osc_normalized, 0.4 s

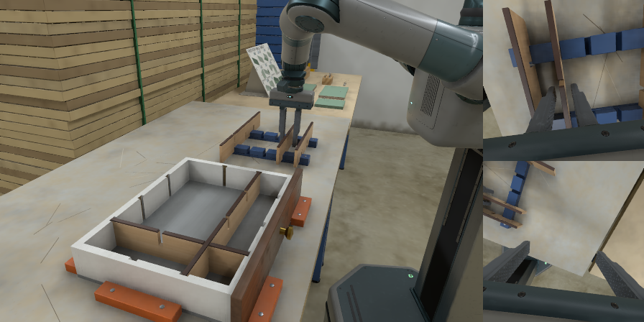R 411 -323 243, 0 0 -100, 0 -100 0, 128. L 493 -48 33, 0 0 -100, 96 -27 0, 30. Base. Camera 562 974 426, 7 -91 -42, -100 -9 1

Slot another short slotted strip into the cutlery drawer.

[0.000, 0.000, 0.000, 0.000, 0.000, 0.000, -1.00, 0.000, 0.000, 0.000, 0.000, 0.000, 0.000, 1.00, 0.000, 0.000, 0.000]
